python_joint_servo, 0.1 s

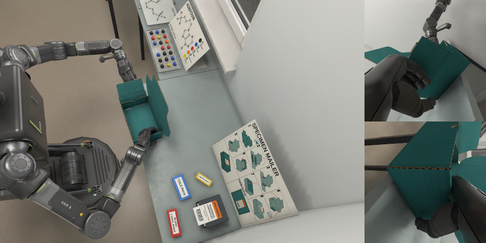R joints 47 45 -68 101 57 -29 -57, 514 -100 27, 68 5 -73, -7 100 1, 19, tips 15 29 125, 21 64 125, 4 64 125, -13 64 122, -28 66 109. L joints 26 44 -22 77 125 -75 -107, 466 225 72, 29 -62 -73, 13 78 -61, 23, tips 15 -28 125, 21 -66 125, 4 -65 125, -12 -66 121, -28 -68 109. Torso joints 276. Base. Camera 410 -531 1200, 21 37 -90, 95 -30 10
right.servo_j([0.827, 0.778, -1.195, 1.760, 0.996, -0.508, -0.989])
right.gripper.move(0.019)
right.move_thumb(0.015, 0.029, 0.125)
right.move_index(0.021, 0.064, 0.125)
right.move_middle(0.004, 0.064, 0.125)
right.move_ring(-0.013, 0.064, 0.122)
right.move_little(-0.028, 0.066, 0.109)
left.servo_j([0.456, 0.766, -0.388, 1.338, 2.185, -1.311, -1.869])
left.gripper.move(0.023)
left.move_thumb(0.015, -0.028, 0.125)
left.move_index(0.021, -0.066, 0.125)
left.move_middle(0.004, -0.065, 0.125)
left.move_ring(-0.012, -0.066, 0.121)
left.move_little(-0.028, -0.068, 0.109)
torso.move(0.276)
base.move(0.000, 0.000, 0.000)

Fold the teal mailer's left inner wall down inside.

right.servo_j([0.806, 0.776, -1.197, 1.750, 0.961, -0.484, -0.993])
right.move_thumb(0.015, 0.029, 0.124)
right.move_middle(0.004, 0.063, 0.124)
right.move_ring(-0.012, 0.065, 0.122)
left.servo_j([0.480, 0.761, -0.429, 1.506, 2.092, -1.172, -1.701])
left.gripper.move(0.030)
left.move_thumb(0.015, -0.024, 0.125)
left.move_index(0.021, -0.069, 0.125)
left.move_middle(0.004, -0.070, 0.125)
left.move_ring(-0.012, -0.070, 0.121)
left.move_little(-0.028, -0.072, 0.109)
